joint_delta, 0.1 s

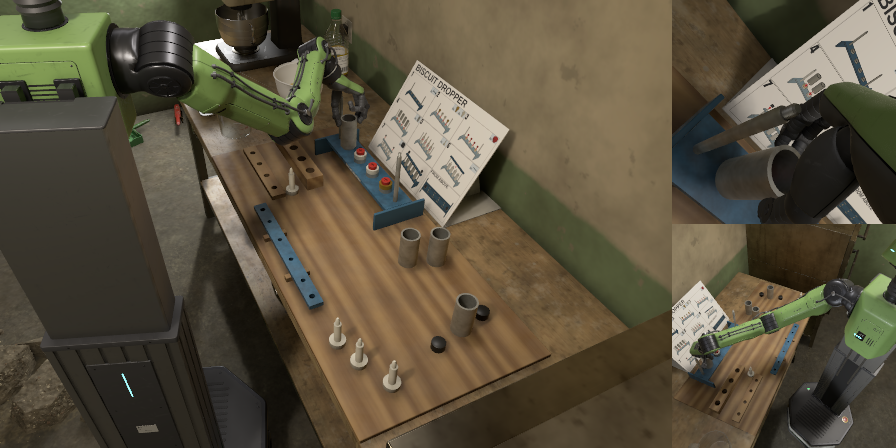R joints 28 37 70 -92 43, 495 -544 158, -29 -2 -96, 41 -91 -10, 48, tips 15 15 124, 24 79 126, 6 79 125, -10 40 66. Torso joints 887. Base. Camera -852 -383 969, 74 -7 -66, -9 -100 0

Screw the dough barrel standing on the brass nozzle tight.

R477499531539359493t500504500i500498500m500496500r500500500 B500500500
